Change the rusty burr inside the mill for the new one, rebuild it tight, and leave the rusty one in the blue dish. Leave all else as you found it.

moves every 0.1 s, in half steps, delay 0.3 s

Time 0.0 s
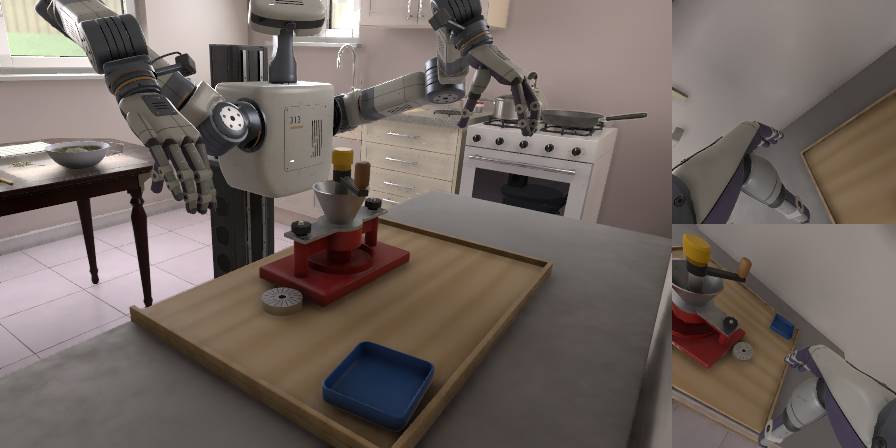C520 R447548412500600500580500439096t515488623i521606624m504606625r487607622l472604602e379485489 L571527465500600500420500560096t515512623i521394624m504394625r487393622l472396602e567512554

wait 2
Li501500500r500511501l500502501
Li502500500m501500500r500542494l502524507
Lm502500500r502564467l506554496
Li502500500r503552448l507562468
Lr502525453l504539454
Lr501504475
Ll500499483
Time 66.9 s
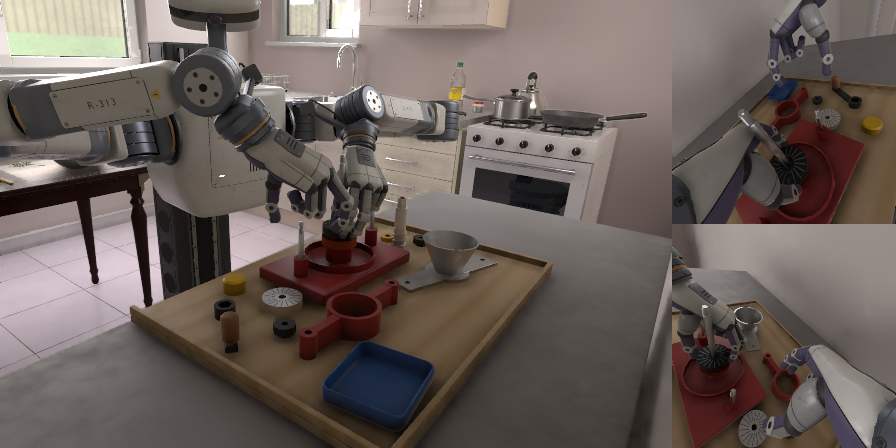C520 R490553409504596527599500484074t515502624i524592626m506590625r490540566l479539560e385524398 L505568445475597491467500594052t515486624i523418626m506420625r490460559l478460554e562535537

Rl501500501 Lr500499499l500499498
R500500500i500502500
hold
Rt500499500 Lt501477495r499499499
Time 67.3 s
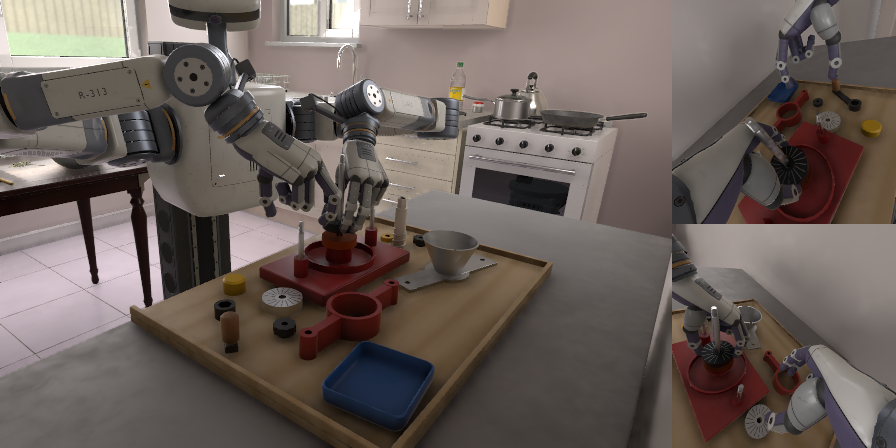C520 R488553411505596526598500481065t515508625i524588626m506588625r490540566l478539559e381523399 L505566445475597491467500594052t515486624i524418626m506420625r490459557l478458552e562534537

hold
hold
L500476500t503464491i499519497m499517496l501500501
L500452500t504455485i498524495m499522493
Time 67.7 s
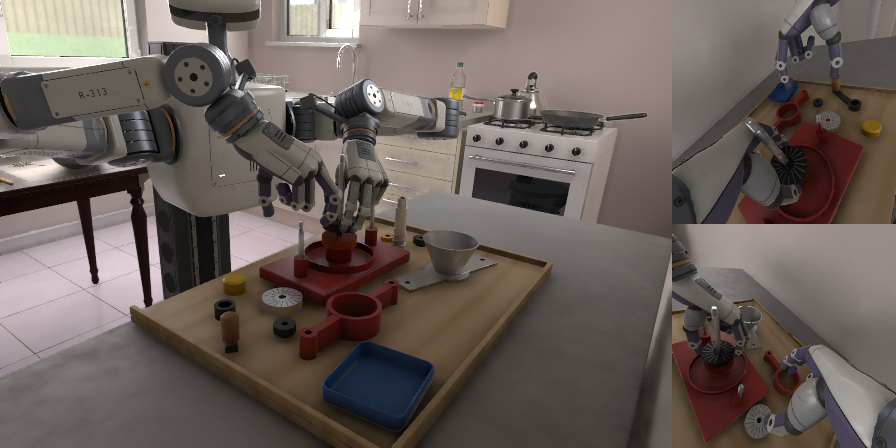C520 R488553411505596526598500481069t515505625i524589626m506589625r490540566l479539560e381523399 L505566445475597491467500594052t515486624i524418626m506420625r490458556l478458551e562534537

L500422500
R500498503 L501408502i498525495m500522493
R507498515 L501398502t504459487i499523496m500521494e489444496
R515498532 L501398502t504465490i499519497m500518495e486442496
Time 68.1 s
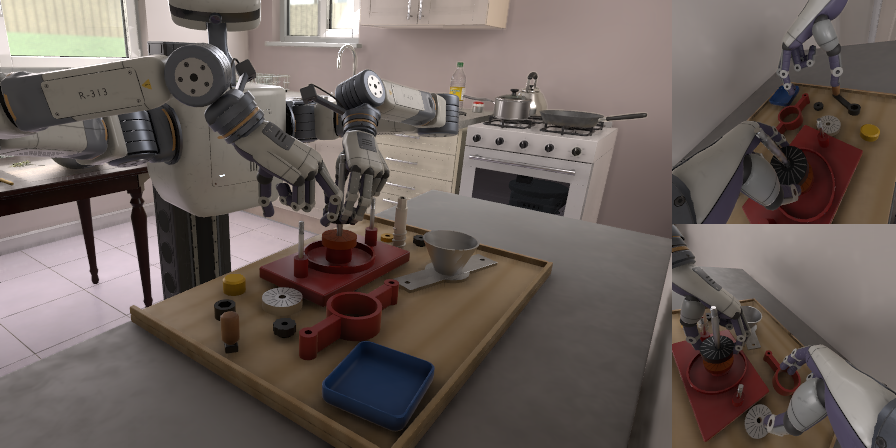C520 R488553411505596526598500481069t515505625i524589626m506589625r490540566l479539560e381523399 L505561445475597491467500594051t514485624i524419626m506420625r490457556l478458551e561532536

R528504554 L500402500t503471494i499516498m499515497
R534510572 L502412503t503478496i499512499m499512498r500499499l500500499
R541516585 L518430516t502482497i499510499m499509498
R544524588 L537450537t502485498i499509499m500508498
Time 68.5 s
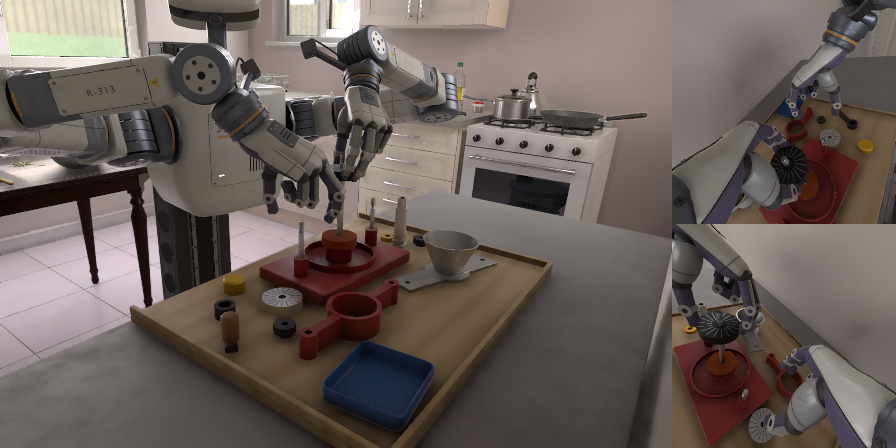C520 R490552415505596526598500481069t515505625i524589626m506589625r490540566l479539560e382522399 L505541445475597491467500594051t514485624i524419626m507420625r490457556l478458551e559522535

R545534589e561478500 L561470561t502484498
R541544585 L575482576t502475495i499513498m500512497r500500501l500500501
R532554566 L580498582t503463490i498519497m499517495
R522562547500500500500 L577508577t505455485i498523495m499522493e517530599
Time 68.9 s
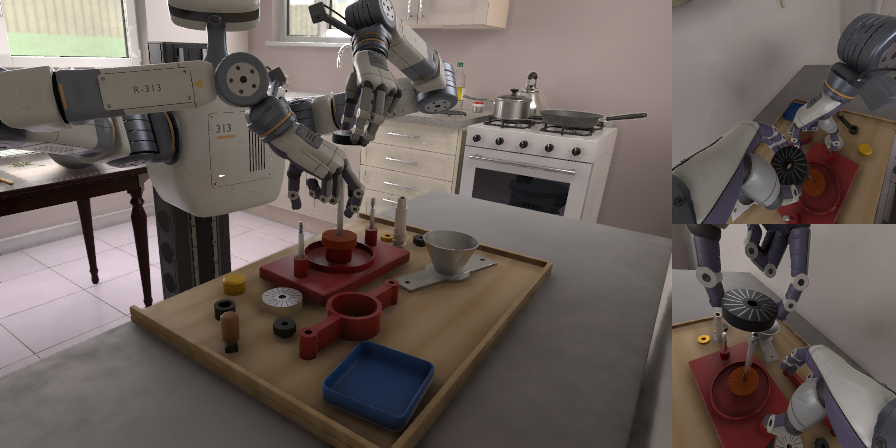C520 R498556431505596526598500481069t515505625i524589626m506589625r490540566l479539560e391519398 L509529450475597491467500594052t515487625i524419626m506420625r490457555l478458550e558516537

R510558523 L561516561t505455485i498524495
R503550508 L542516543t505457486i498523496m499521494r500500499
R499536498 L521512524t504460488i498521496m499519494
R499526498t500505500i500495500m500494501 Lt504467491i499518497m499516495
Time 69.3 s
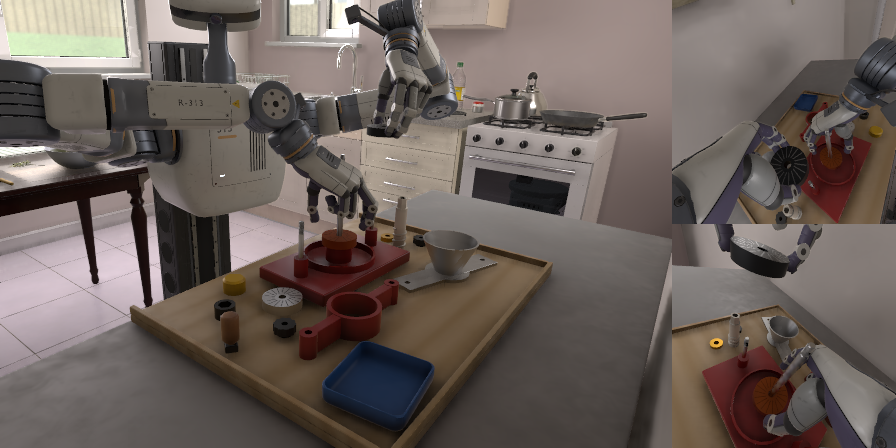C520 R504567443504597526598500482069t515505625i524589626m506589625r490540566l479539560e402518398 L525529465475596491467500594051t515486624i524419625m506421625r490457557l478458551e563522556

R499514498t500511500i500489500m500488501 Lt503474495i499514498m500513497
Rt500511500i500489500m500488500 Lt503480497i500511499m500510498
Rt500511500i500489500m500489500 Lt502483498i500509499m500508499
Rt500499500i500499500m500499500 Lt501485498i500508499m500507499
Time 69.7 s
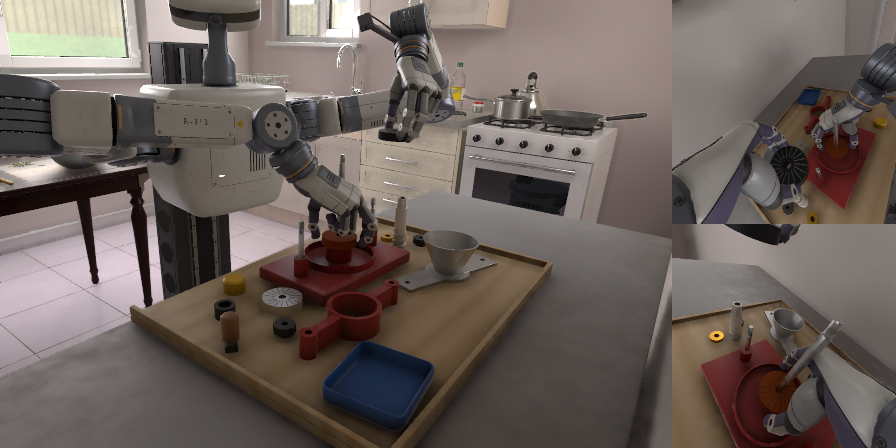C520 R504574444505597526598500481065t515507625i524587626m506586625r490540566l479539560e403521397 L529531470475596491467500594051t515486624i524419626m506421625r490457556l478458551e563525564

Rt501517498i499492499m500492498r500500498l500500499 Lt501481497i499509499m500508498
Rt502535492i498483497m500484494r500500497l500500497 Lt502472494i499514498m500512497
Rt504547485i498476495m499478492 Lt504460489i498520497m499518495r500500501
Rr500500497l501500497 Lt505454485i498523495m499521493
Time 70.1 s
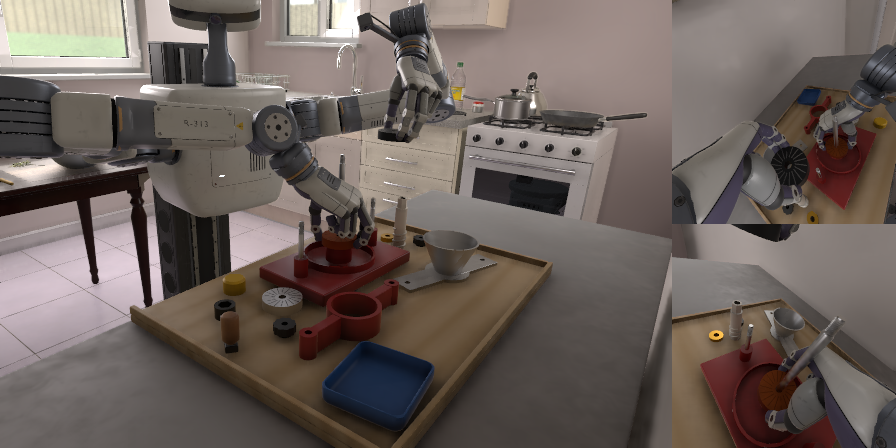C520 R504574443505597526598500481055t515510625i524581626m506579626r490540566l479539560e403522397 L529531470475597491467500594052t515487625i524419625m506421626r490457556l478458551e563525564

Rt504547484i498474494m499475492r500500497l501501498 Lt505455485r500500499
Rl501501498 Lt504458487i498523496m500521494r500500499
R500496500r500500497l500500498 Lt504462489i499520497m500518495
R500490500 Lt503468492i499517498m500515496
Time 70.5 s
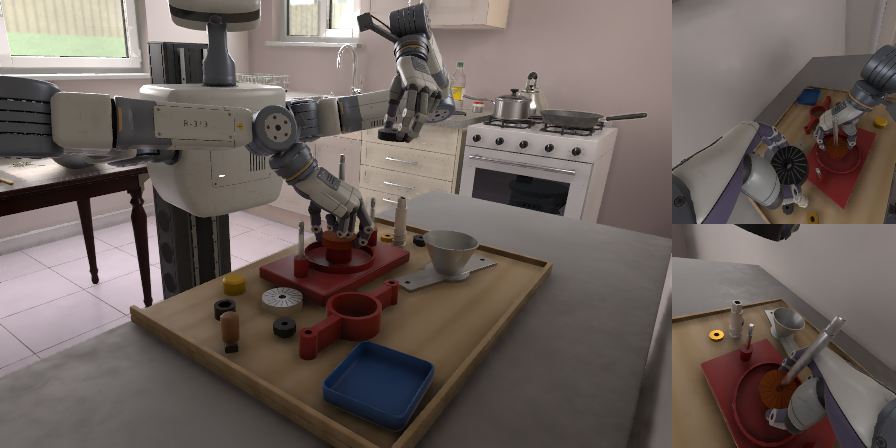C520 R504574444505597526598500481051t516513625i524580626m505578625r490540563l479539556e403522397 L529531470475597491467500594051t515486625i524419625m506421625r490457557l478458551e563525564

R500480500r500501497l500500498 Lt502475495i499513498m500512497
R500472500t503545485i498475495m500476492r500501497l500501498 Lt502480497i499511499m500509498
R498474501t503543486i498476495m500477492l500501498 Lt501483497i499509499m500508498
Rt503542487i498477495m500478493r500501498l500501498 Lt501485498i500508499m500507499
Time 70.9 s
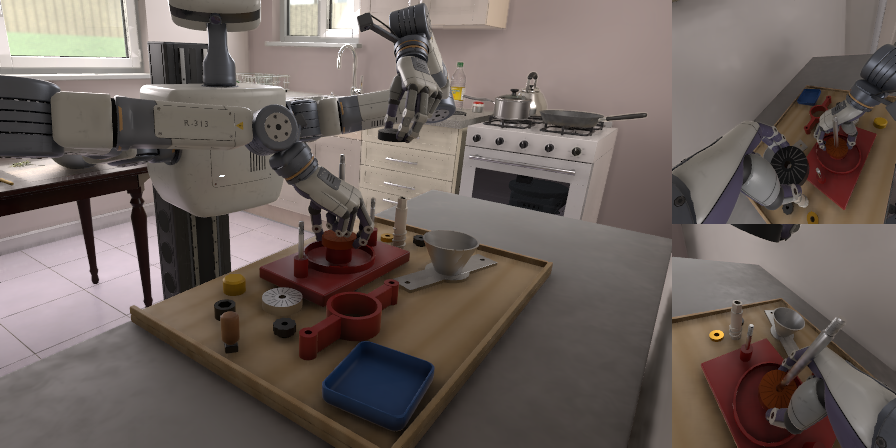C520 R504574444504597526598501481051t515513625i524580626m505578626r490540560l479540554e404521397 L529531469475597491467500594051t515486625i524419626m506421625r490457556l478458551e563525564

R499486498t504540488i498478495m500479493 Lt502480497i499510499m500509498
R499488498t504539489i498479496r500501499l500501499e497488502 Lt502470494i499515498m500514497
Rt504538489m500480494r499501499 Lt504458487i498521496m499520494
Ri499480496 Lt504455485i498523495m499521493
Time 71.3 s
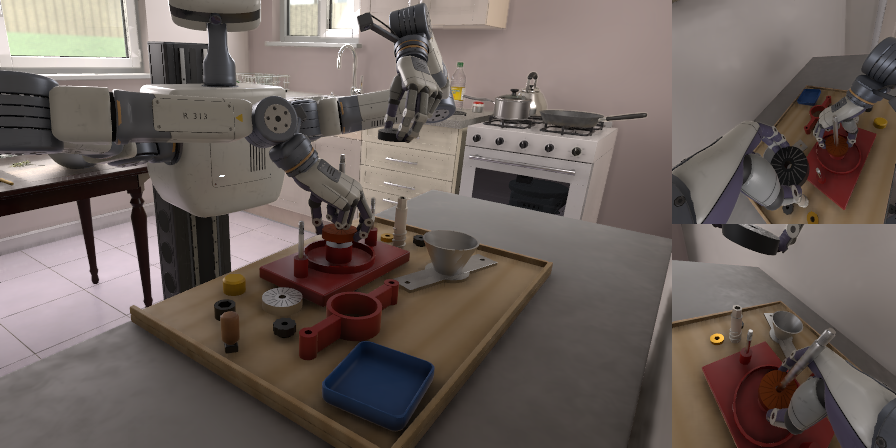C520 R504571444504597526598500481051t514513625i524580626m506578626r490541557l478541552e403520398 L529531470475597491467500594052t515487624i524419626m506420625r490457556l478458551e563525564

Rr500501499 Lt505457486
Rt504539489i498479496 Lt504459487i498522496m500520494
Rt504541488m499479493r500501500 Lt504463490i499519497m500518495
Lt503470493i499516498m500515496
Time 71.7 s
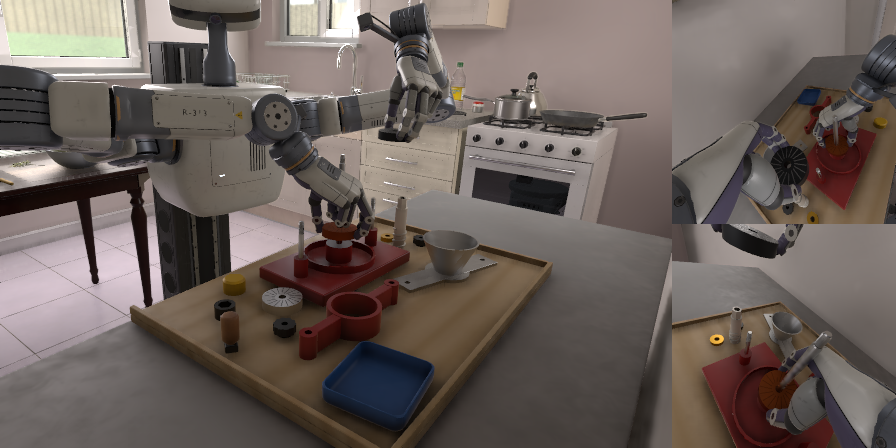C520 R504570443505597526598500481051t515513625i524580626m507578626r490542556l478542551e403519398 L529531470475597491467500594051t515486624i524419625m506421625r490457556l478458551e563525564

Lt502477496i499512499m499511498
L497496502t502482497i499509499m499509498
Lt502486498i499508499m499507499
Lt502487498
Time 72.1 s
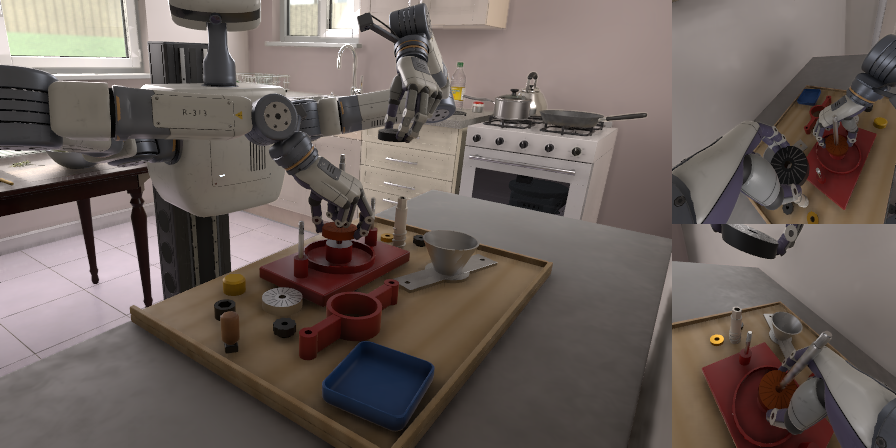C520 R504570444505597526598500481051t515513625i523580626m506578626r490543556l478542551e403519398 L529531470475597491467500594051t515486625i524419626m507420625r490457556l478458551e563525564

Lt502480497i499511499m500509498
Lt502468493i499516498m500515496r500500501l501501501
Lt504454485i498523495m500522493
R500484500 Lt504453484i498525495m499523493l501500500
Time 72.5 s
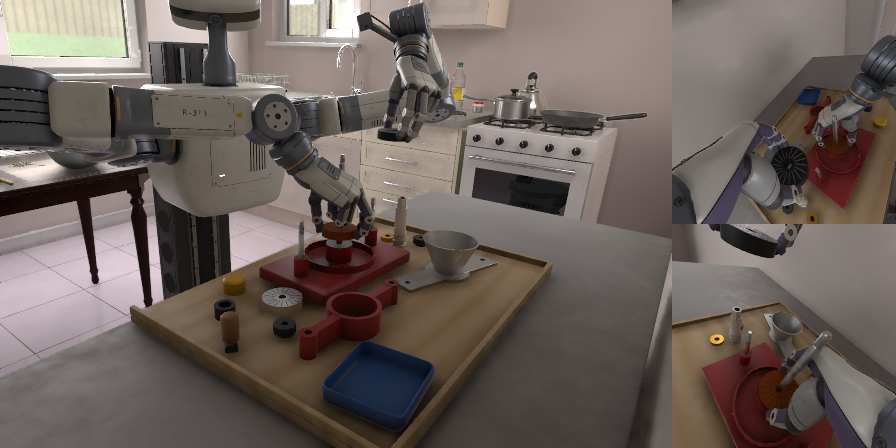C520 R504570444505597526598500482051t515513625i523580626m506578626r490543556l478542551e403519398 L529531470475597491467500594052t516487624i524419625m506420626r490457556l478458551e563525564

R500466500 Lt504455485i498524495m499522493r500500499
R500440500 Lt504458487i498522496m499521494
R497420500 Lt504464490i499519497m500518495
R497410500 Lt503471493i499515498m500514496l500500499
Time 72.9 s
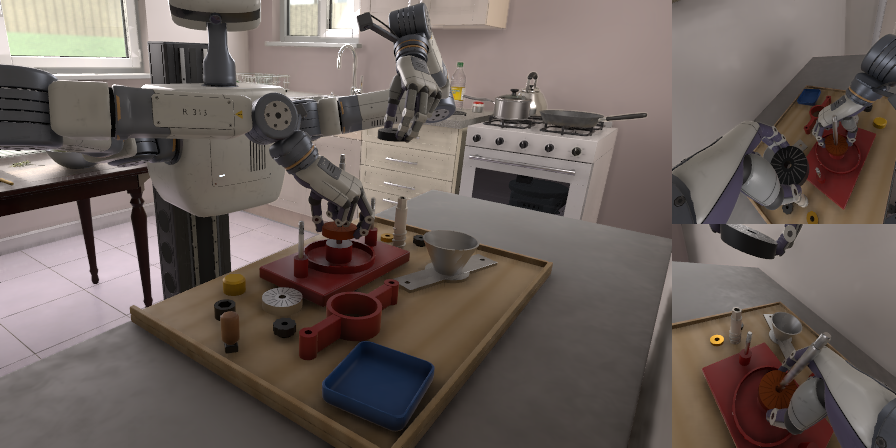C520 R504569444504597526598501482051t515513625i523580626m506578626r490543556l478542551e403519398 L529531470475597491467500594051t515486625i524419625m506421625r490457557l478458552e563525564

R500406500e497464512 Lt502479496i499511499m500510498
R500404500e497462512 Lt501484497i499509499m500508498
R498404501e500464513 Lt501486498i500507499m500506498
R497404500e503466513 Lt501484498i500508499m500507498
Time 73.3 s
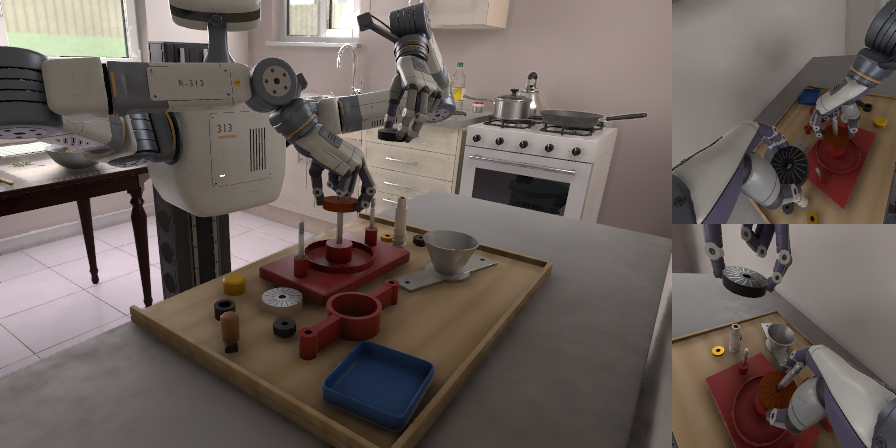C520 R504556443504597526598500481051t515513625i523580626m506578626r490543556l478542551e402515399 L529531470475597491467500594051t515486625i524419625m506421625r490457556l478458551e563525564

R499408498e504466515 Lt502475496i499512499m500511498l500500501
R500418487500506500500e501468514 Lt503463490i498518497m500517495r500500501
R502438468502518499500e494476512 Lt505453484i498524495m499522493
R504470438503530500500e488490504 Lt505455485
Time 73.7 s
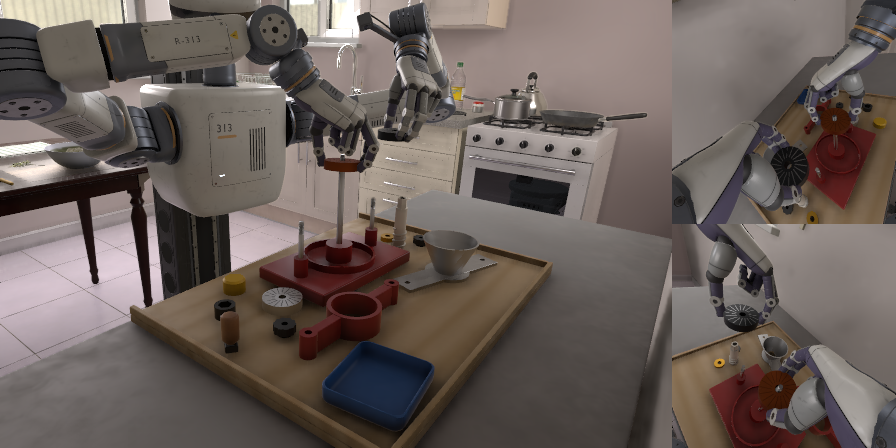C520 R504538443504597526598500481051t515513625i523580626m506578626r490543556l478542551e402508402 L529531470475597491467500594052t515487624i524419625m506420625r490457556l478458550e563525564

R509504409503534500500e485506497 Lt504456485r500500499
R513526390501534502500e485518491 Lt504460488i498522496m500520494
R512542383501534502500t505541487e488524489 Lt503466491i499518497m500517495l501500499
R512546386500534500500e491524489 Lt502473494i499514498m500514497
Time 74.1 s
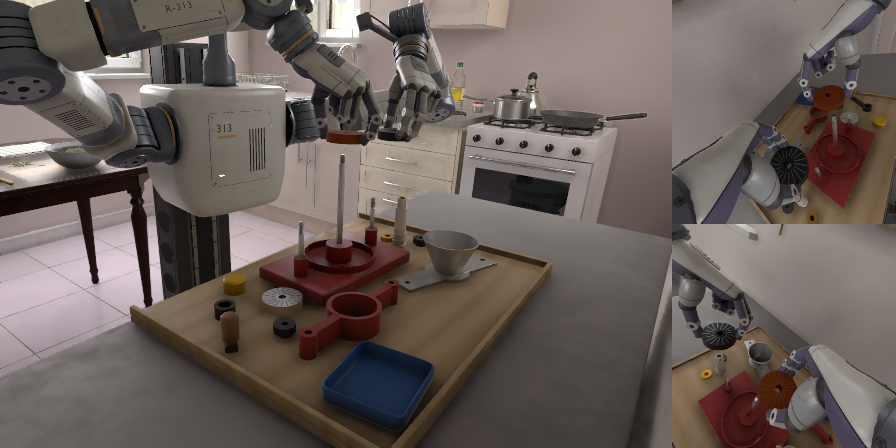C520 R505528435508596526595500468051t515513625i523580626m506578626r490543556l478542551e402503404 L529531470475597491467500594051t515485624i524419625m505420625r490457557l478458551e563525564

R511550389502534499500e497524490 Lt502479497i499511499m500511498
R512554393502534499500t505542487i499478496m499478493e501522492 Lt502484497i499509499m500509498
R512560393500534500500t504543486i499477495e504522492 Lt502486498i500508499m500507498
R513562398500534500500e511522491 Lt502484497m500508498
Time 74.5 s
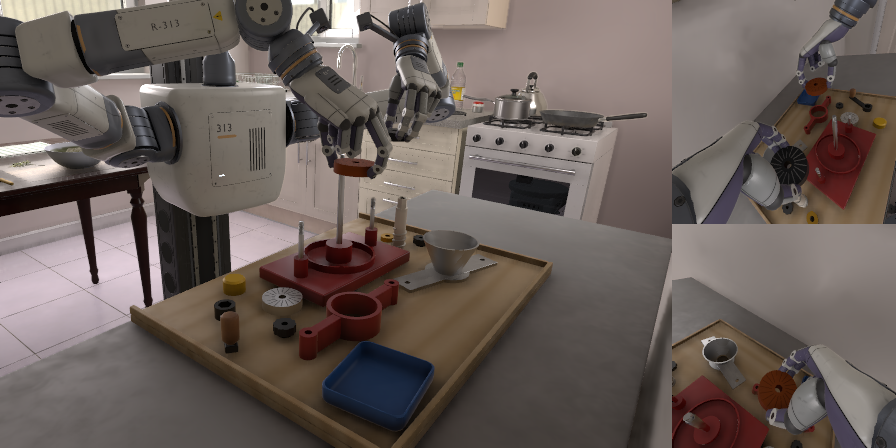C520 R508537413514596524585501447051t516513625i523580626m506578626r490543556l478542551e400507402 L529531470475597491467500594051t515486624i524419625m506420625r490457556l478458551e563524564

R512566399500534500500e514524492 Lt502474495i499513498m500512497r500500501l500500501
R511568404502532499500e519524492 Lt503462490i498519497m500518495
R511574404502534499500t504542487e524530491 Lt504452484i498524495m499523493
R512578412500534500500e529530492
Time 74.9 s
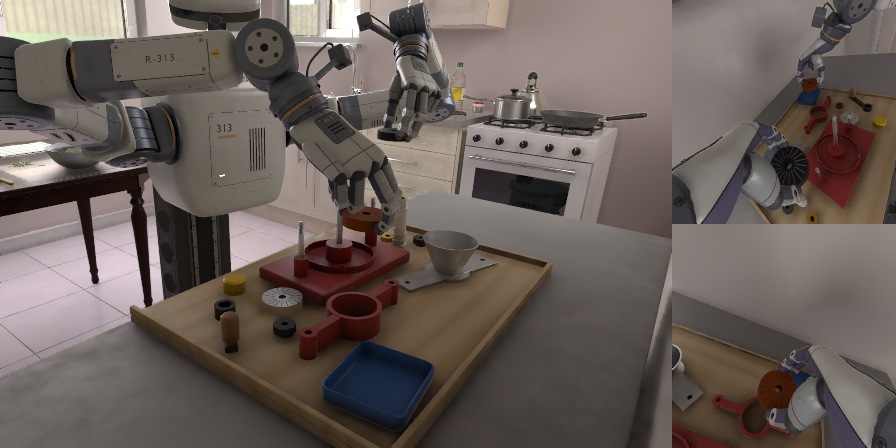C520 R511549391519596521570502429051t516513625i524580626m506578626r490543556l478542551e400512400 L529531470475597491467500594052t515487624i524419625m506420625r490457556l478458551e563525564

R511584420500534500500e533528494 Lt505455484m499522493r499499499
R507580438500534500500e530524496 Lt504459487i498521496m500520494l500500499
R505570461502534499500t504541488i498478496e526520497 Lt504466491i499518498m500517496
R502548483500526497500e519514498 Lt503473494i499514498m500513497
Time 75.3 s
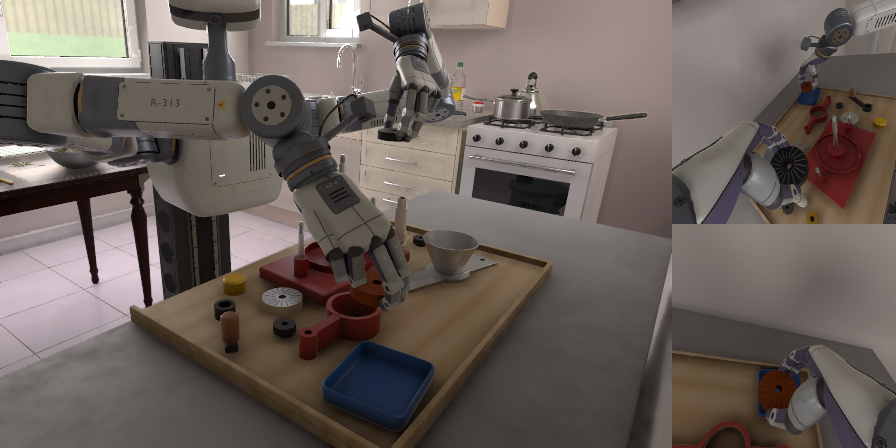C520 R513564373523596518553503415051t516513625i524580626m506578626r490543556l478542551e405518398 L529531470475597491467500594050t515486624i524420625m506421625r490457557l478458551e563525564

R501526494499514498500e507508499 Lt502480497i499511499m500510498
R498508501e504504499 Lt501485498i499509499m500508498
R500500503e503498500 Lt501487499i499507500m500507499
R500498503500500500500 Lt501485498i499508499
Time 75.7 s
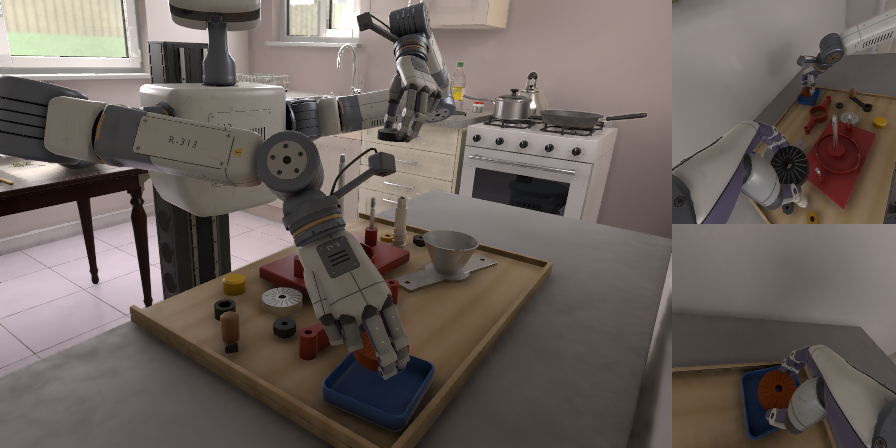C520 R514577365527595513535503406051t516513625i524580626m506578626r490543556l478542551e410522398 L529531470475597491467500594051t515486625i524419625m506420625r489457556l478458551e563524564

Lt502476496i499511499m500511498r500501501l501500501
Lt504464490i499518497m499517495
Lt505453484i498524495m499523493
hold
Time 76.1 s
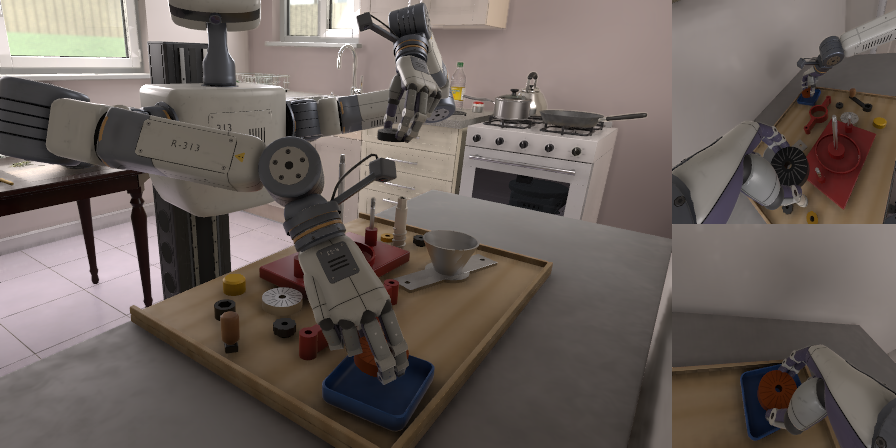C520 R514578365527595513534503406051t516513625i524580626m506578626r490543556l478542551e411522398 L529531470475597491467500594052t515487625i524419626m506420626r489457556l478458551e563525564

Lt504457486i498523496m500522493r500499499
Lt504461488i498521496m500519494l500500499
R500504500t503532492i499483497m499483495 Lt503468492i499517497m500516495
R503512500496500498500t501511499i500494500m500494499 Lt502477495i499512498m499512497r500500499
R503522500493500498500t500499500i500501500m500501500 Lt502484497i500509499m499508498
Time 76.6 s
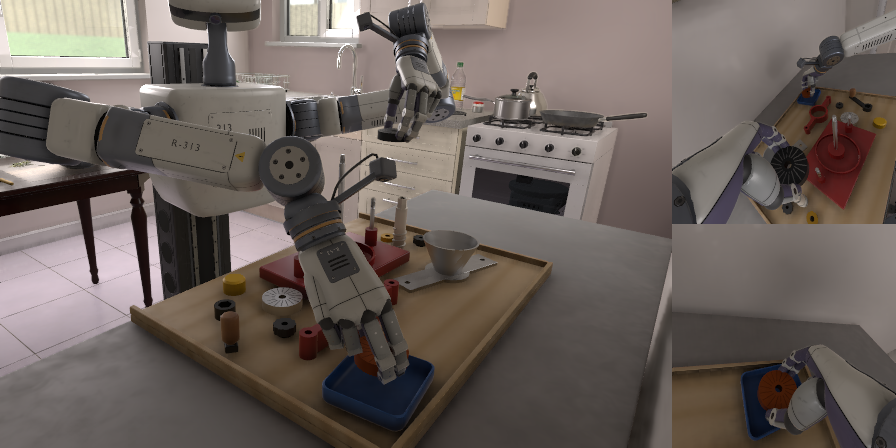C520 R514578365527595513534503406051t516513625i524580626m506578626r490543556l478542551e411522398 L529531470475597491467500594050t515485625i524419626m506420625r490457556l478458551e563525564

R501528502 Lt501487499i500507500m500506499
R498532501
R498530501t500512499i500496500m500495499r500497509l501497508 Lt502479497i499510499m500509498r500500501l501500501
R500522500t500515498i500494499m500493498r500498505l501498505 Lt503468493i498515498m499514496
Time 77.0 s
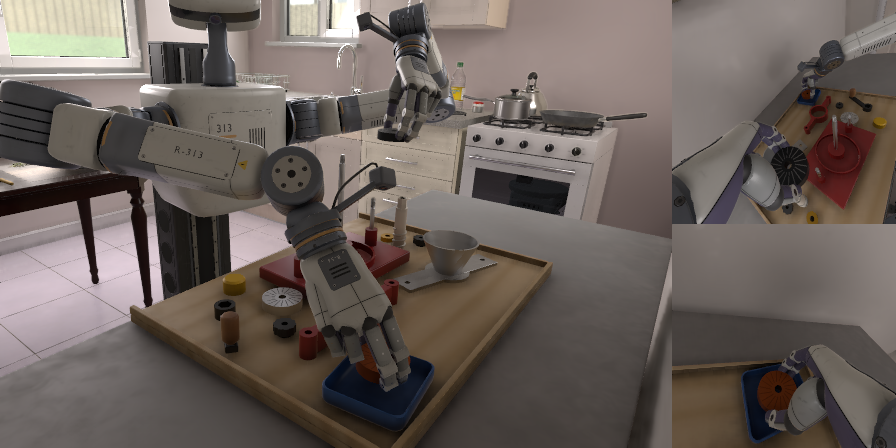C520 R515581365528595510534500406054t515511625i524580626m506579626r490543556l478542551e411523398 L529531470475597491467500594052t515487624i524419625m506420625r490457556l478458551e563525564

R499516498500502500500t499509499i500498499m500498499r500499504 Lt504458487i498521496m499520494
Rt499498500i500506500m500505500r500500502l500500502 Lt504456486i498522496m499521494
Rt498491501i500512501m500509500 Lt504458487r500500499
Rt498489500m500509500 Lt504461488i498521496m500519494
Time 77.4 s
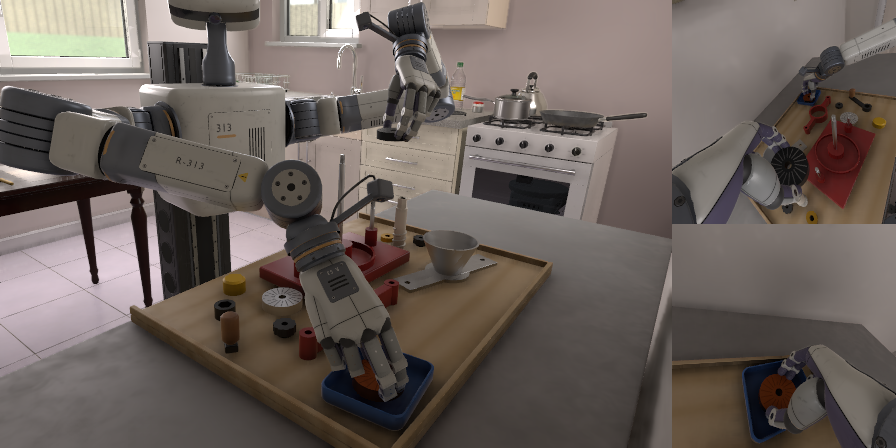C520 R515584365529595510534499406047t517515624i524576625m506578625r490541562l479539556e411525397 L528531470476597491467500594051t515486625i524420626m506421625r490457556l478458551e563525564

Rt498491500i500506500r500500502l500500502 Lt503466491i499518497m500517495l500500499
Rt500496499i500502499r500500502 Lt502473494i499514498m500513497
R498498501t500499500m500503500 Lt501478496i499511498m500511497
R500492500t500501500 Lt501482497i499509499m500509498
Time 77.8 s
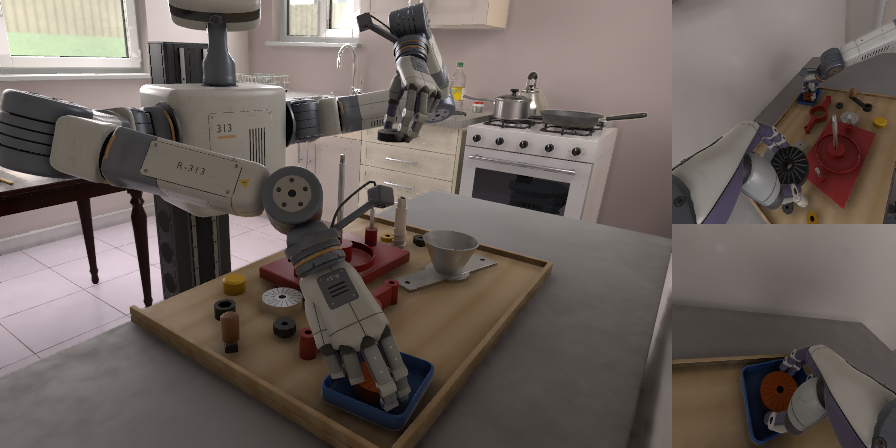C520 R515586365529595510533500406065t515507624i524587626m506586625r490541564l478539558e411526397 L529531470475597491467500594051t515486625i523419626m506421625r490457556l478458551e563525564

R500472500 Lt501484498i500508499m500508498
R498452504500498500500t500500501e492478503 Lt501482497i500509499m500509498
R486452521500486500500t500499500e474474503 Lt502474495i499513498m500512497l500500501
R470464542498474501500 Lt503462490i498519497m500518495
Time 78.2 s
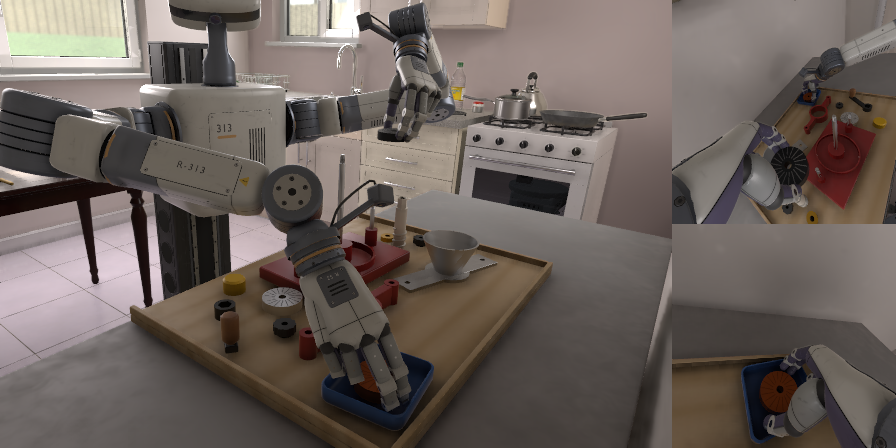C520 R515585365529595510533500406069t515505624i524588625m506589625r490541566l478539559e411526397 L529531470475597491467500594052t515487625i524419626m506420625r490457556l478458550e563525564

R448478567498468501500 Lt504456486i498522496m500521494
R439484584498466501500
R434490593500466503500e416500503 Lt504458487l501500500
R433496596500464503500e419498508 Lt504462489i498520497m499519495
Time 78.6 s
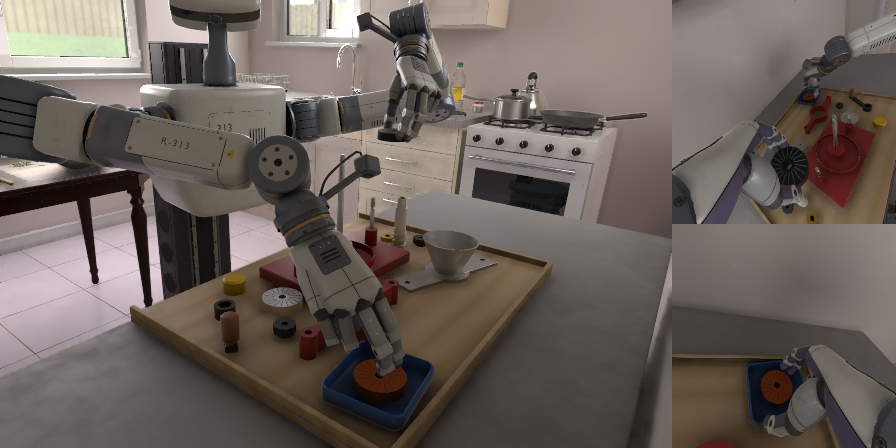C520 R511577371527596512544499410070t515504624i524589625m506590625r490541566l478539559e406522397 L529531470475596491467500594051t515486624i524420625m506421625r490457556l478458551e563525564

R432500597500466503500 Lt503468492i499516498m499516496
R431506596500466503500 Lt502475495i499513499m499513497
R432510595500466503500 Lt502481497i499510499m500510498
R437516588500464503500 Lt502484498i499509499m500509498
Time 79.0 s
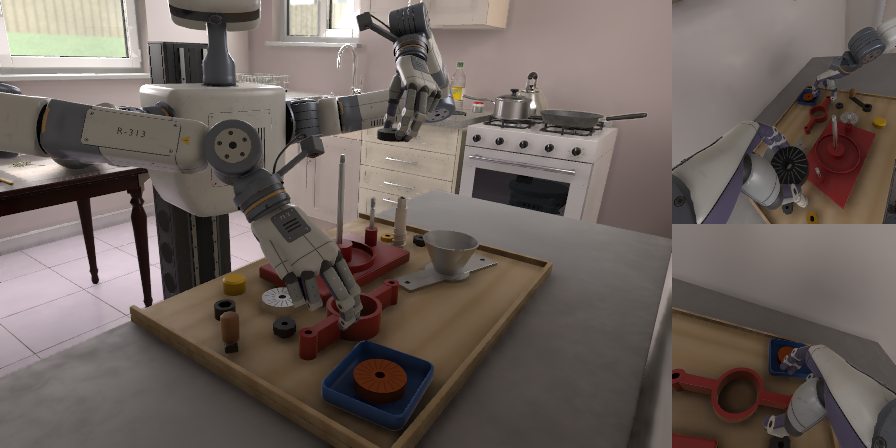C520 R498575389523596517563499423070t515504624i524589625m506590625r490541566l478539559e390521398 L529531470475597491467500594051t515486625i524420626m506420625r490457556l478458551e563525564

R452520569501464502500 Lt502485498i499508499m500508498
R468524546501468502500e471514508 Lt502481497i499510499m499509498
R485520522501480502500e488504504 Lt502471494i499514498m499513497
R496514508 Lt503459488i498520496m499519494
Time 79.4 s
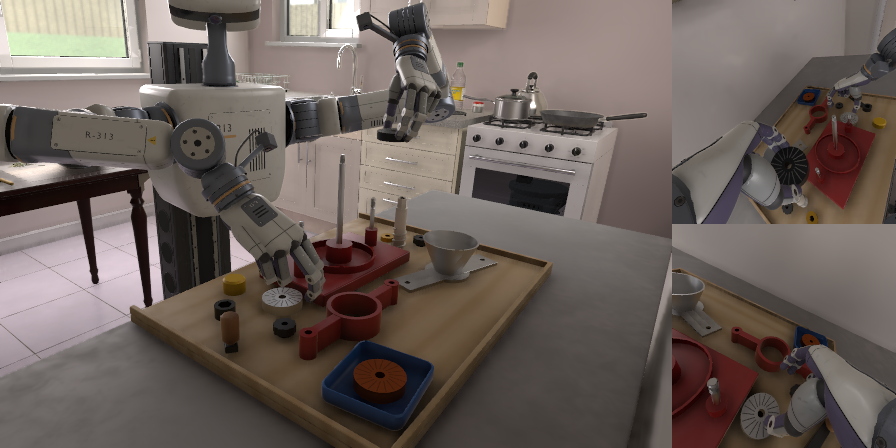C520 R485577407517597520579499439070t515504624i524589625m506590625r490541566l478539559e376525400 L529531470475597491467500594052t515487625i524419626m506420626r490457556l478458551e563525564

R500508500 Lt504455485i498523495m500522493
Lt504457486i498522496m500521493
Lt504459487i499521496m500520494
Lt504464490i499519497m500518495
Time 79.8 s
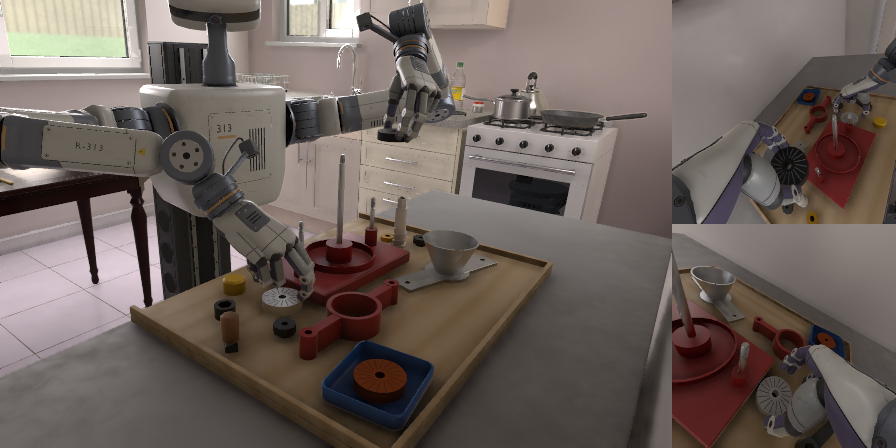C520 R482581411514597522586500449070t515504624i524589625m506590625r490541566l478539559e372527401 L529531470475597491467500594051t515486624i524420626m506421625r490457556l478458551e563525564

Lt503470493i499515498m500515496
Lt502477496i499511499m499511498
Lt501483497i499509499m499509498
Lt501486498i499507499m499507498
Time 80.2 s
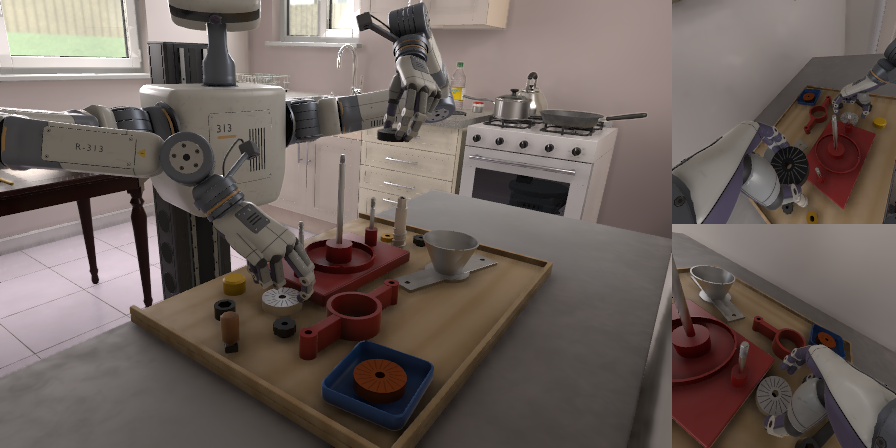C520 R482581411513596523586500449070t515504624i524589625m506590625r490541566l478539559e372527401 L529531470475597491467500594051t515486625i524420626m507421625r490457556l478458551e563525564

Lt501488498i499506499m500506498
R500504500500498500500 Lt502480497i499510499m500509498r500500501
R501514502 Lt503468493i499516498m500515496l500500501
R501520502498498501500 Lt505454485i498523495m500522493
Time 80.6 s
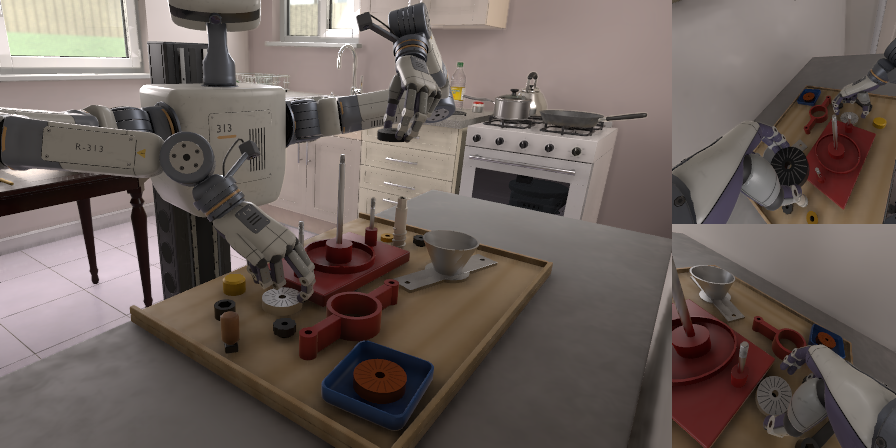C520 R482581411513596523586500449070t515504624i524589625m506590625r490541566l478539559e372527401 L529531470475597491467500594052t515487624i524419626m506420625r490457556l478458551e563525564

R500520500 Lt505452483i498525495m500524493
R498516501 Lt505454484i498524495m499523493r500500499l500500499
R498514501 Lt504457486i498522496m499522494
R498510501t500513500i500488500m500488500 Lt503462489i498519497m499519495
